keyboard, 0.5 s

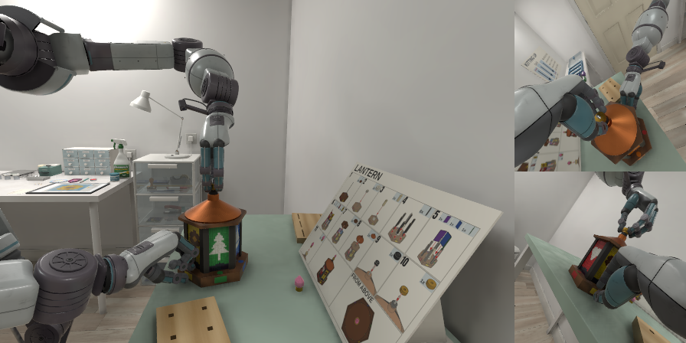R -156 340 579, 44 74 51, 48 -67 57, 0, tips 21 44 153, 24 72 155, 9 54 93. L -103 148 650, 1 100 0, -15 0 99, 19, tips 21 -38 153, 34 -78 154, 8 -77 154. Base. Camera 371, 0 18 98, 100 -2 0

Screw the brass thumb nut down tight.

R> index -1 1 0 L> d1 r1 e39 x15
